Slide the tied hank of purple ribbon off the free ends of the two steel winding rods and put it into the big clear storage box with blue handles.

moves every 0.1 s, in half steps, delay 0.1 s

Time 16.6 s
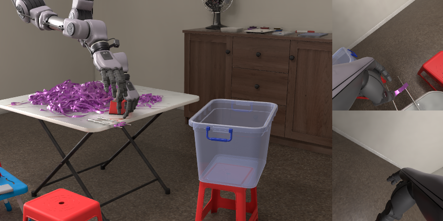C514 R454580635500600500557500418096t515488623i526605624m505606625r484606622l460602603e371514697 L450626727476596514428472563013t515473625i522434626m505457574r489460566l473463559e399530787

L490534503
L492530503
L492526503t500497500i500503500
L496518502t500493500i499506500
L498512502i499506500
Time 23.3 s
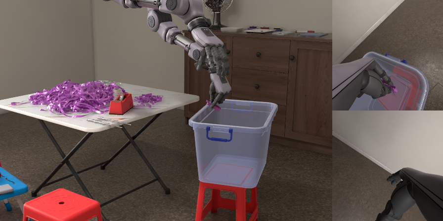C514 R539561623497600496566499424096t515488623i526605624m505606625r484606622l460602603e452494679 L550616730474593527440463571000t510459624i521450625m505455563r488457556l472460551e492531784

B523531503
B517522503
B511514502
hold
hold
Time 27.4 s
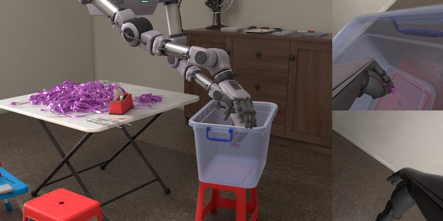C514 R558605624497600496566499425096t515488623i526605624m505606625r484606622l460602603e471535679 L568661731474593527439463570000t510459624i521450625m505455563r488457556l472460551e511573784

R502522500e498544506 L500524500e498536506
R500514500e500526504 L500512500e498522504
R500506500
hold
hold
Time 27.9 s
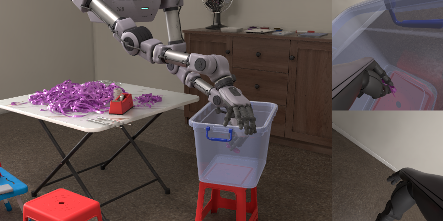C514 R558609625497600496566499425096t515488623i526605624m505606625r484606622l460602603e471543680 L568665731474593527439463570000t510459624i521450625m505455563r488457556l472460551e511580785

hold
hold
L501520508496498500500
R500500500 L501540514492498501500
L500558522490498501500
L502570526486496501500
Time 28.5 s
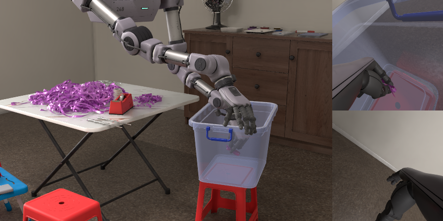C514 R558609624497600496566499425096t515488623i526605624m505606625r484606622l460602603e471543679 L568669733473593524439464570000t510459624i521450625m505455563r488457556l472460551e512580785

L502570526486496501500
L502562524488496501500
L503550518490496501500
L503540514492498501500
L501534512492498499500
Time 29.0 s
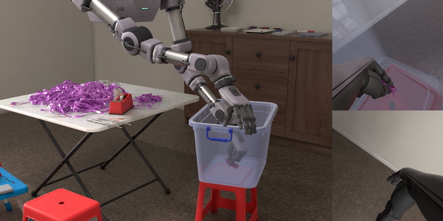C514 R558609625497600496566499425096t515488623i526605624m505606625r484606622l460602603e471543680 L569686738471595513437471572000t510459624i521451625m505455563r488457556l472460551e519578782

L501532512494498500500
L499526510496498500500
L502516504
L502510502498500500500t506492497i499507497m500501502r500501502l500500502
L500506500t505507500i501491501m500501506r500501505l501502505e547472453
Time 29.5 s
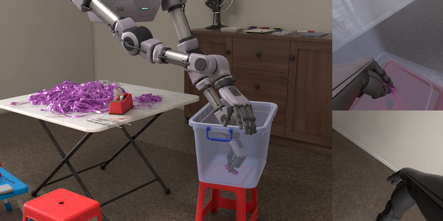C514 R558609624497600496566499425096t515488623i526605624m505606625r484606622l460602603e471543680 L569694741471595507436475572000t510459624i521451625m505455563r488457556l472460551e528575774

Lt505517500i502480500m500502508r500504508l500501506e537476463
Lt504518500i502478500m500501508r500502507l500501505
Li501486500m500500506r500501505l500501504
Lt500505500m500499503
hold
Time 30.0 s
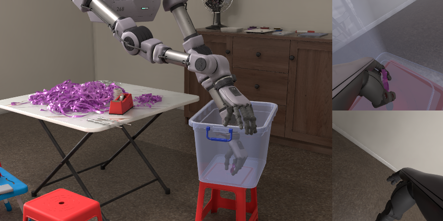C514 R559609624497600496566499425096t515488623i526605624m505606625r484606622l460602603e471543680 L569695741471596506436476573017t515476624i523430626m505457572r489460564l473462558e534571768

Li500501500
hold
hold
hold
hold
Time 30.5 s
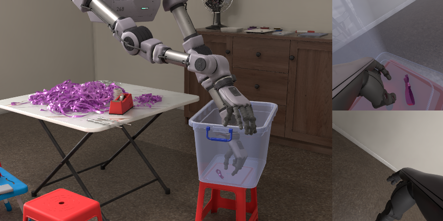C514 R558609624497600496566499425096t515488623i526605624m505606625r484606622l460602603e471543679 L569695741471595507436475573021t515479624i523429626m505456574r489460566l473463559e534571768

hold
hold
hold
hold
R500498500 L500498500e500498498
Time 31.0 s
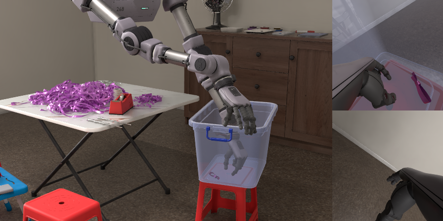C514 R558609624497600496566499425096t515488623i526605624m505606625r484606622l460602603e471543679 L569695741471595507436475573021t515479624i523429626m505456574r489460566l473463559e534571768

R500492500e500492500 L500492500e500492498
R500484500e500484500 L500484500e500484500
R500476500e500476500 L500476500e500476500
R500470500e500468500 L500468500e500468500
R500460500e500462500 L500460500e506458494
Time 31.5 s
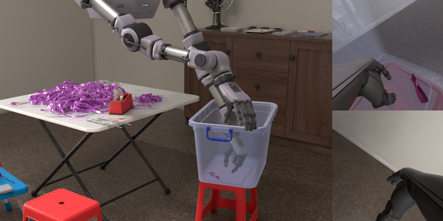C514 R558605624497600496566499425096t515488623i526605624m505606625r484606622l460602603e471540680 L569691741471595507436475573021t515479624i523429626m505456574r489460566l473463559e534568767

R500454500e500462502 L500454500e530438474
R500448500e498464504 L500446500e547424459
R502452500e500462504 L502448500e528436476
R502456500e500458500 L500454500e509452493
R498460502e500458500 L496460502e500458500
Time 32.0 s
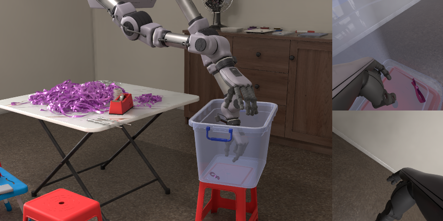C514 R559593624497600496566499425096t515488623i526605624m505606625r484606622l460602603e471529680 L569679741472596506435476572021t515479624i523429626m505456574r489460566l473463559e541551762

R498460500e500460500 L498460500e500458500
R500464500e500460500 L500462500e496464502
R500460500e500460500 L500460500e498460500
R500456500e500460500 L498458500e504456496
R500460500e500460500 L500458500e502458498
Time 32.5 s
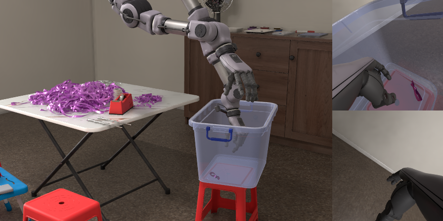C514 R558581625497600496566499425096t515488623i526605624m505606625r484606622l460602603e471518680 L569667741471595507436475573021t515479624i523429626m505456574r489460566l473463559e541540762

R500458500e500458500 L502458500e502458498
R500460500e500458500 L500460502e500460500
R500462500e500458498 L500462500e496462502
R500464500e500460498 L500462500e496464504
R500460500e500460500 L498460500e502458498
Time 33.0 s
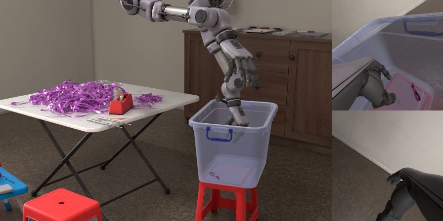C514 R559570625497600496566499425096t515488623i526605624m505606625r484606622l460602603e471507680 L569656741471595507436475573021t515479624i523429626m505456574r489460566l473463559e541529762

R500458500e500460500 L500458500e502458498
R500458500e500460500 L502458500e502456498
R500462500e500460500 L500462500e498462500
R500464500e500460500 L498464500e494466504
R498462500e500460500 L498462500e498462502
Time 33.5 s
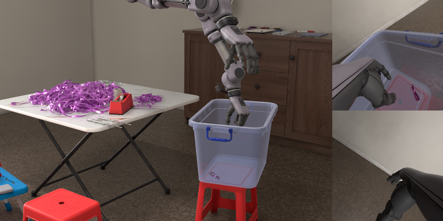C514 R559558625497600496566499425096t515488623i526605624m505606625r484606622l460602603e471495680 L569644741471596507436475573021t515479624i523429626m505456574r489460566l473463559e541517762

R498460500e500460500 L500460500e500458500
R500460500e500460500 L502460500e500460500
R500458500e500458500 L500458500e502456496
R500460500e500458498 L500460500e498462500
R500460500e500458500 L500460500e500460500
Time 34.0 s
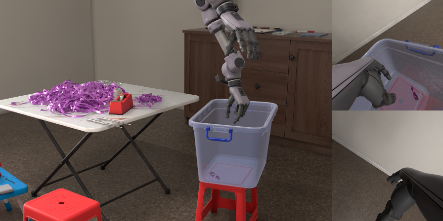C514 R558547625497600496566499425096t515488623i526605624m505606625r484606622l460602603e471484680 L569633741471596507436476573021t515479624i523429626m505456574r489460566l473463559e541506762

R500460500e500460500 L498460502e502458498
R500460500e500458500 L500460500e498460500
R502462500e500458498 L500462500e494464504
R500464500e500456498 L498464500e485470509
R500470500e502454496 L500470498e451496541
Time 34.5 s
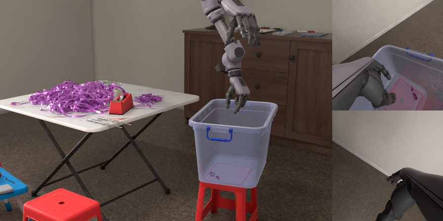C514 R559536625497600496566499425096t515488623i526605624m505606625r484606622l460602603e471473680 L569622741471595507436475573021t515479624i523429626m505456574r489460566l473463559e541496762

R498480500e500466496 L500480500e457502537
R498488502e500484498 L496488504e485494513
R502494500
hold
hold
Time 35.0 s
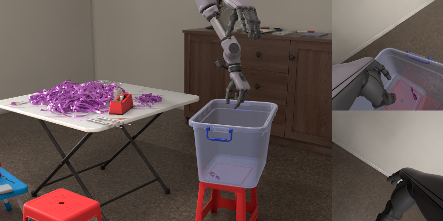C514 R559532624497600496566499425096t515488623i526605624m505606625r484606622l460602603e471465680 L569618741471595507436475573021t515479624i523429626m505456574r489460566l473463559e534494768

hold
hold
hold
hold
hold
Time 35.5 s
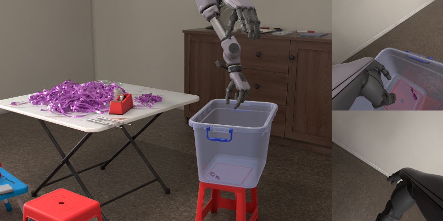C514 R558532625497600496566499425096t515488623i526605624m505606625r484606622l460602603e471466680 L569618741471595507436475573021t515479624i523429626m505456574r489460566l473463559e535494768

hold
hold
hold
hold
hold
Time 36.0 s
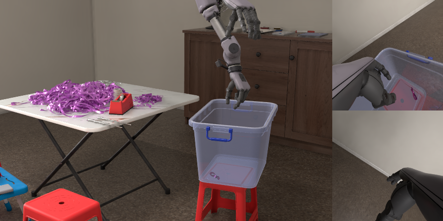C514 R558532625497600496566499425096t515488623i526605624m505606625r484606622l460602603e471466680 L569618741471595507436475573021t515479624i523429626m505456574r489460566l473463559e535494768

done
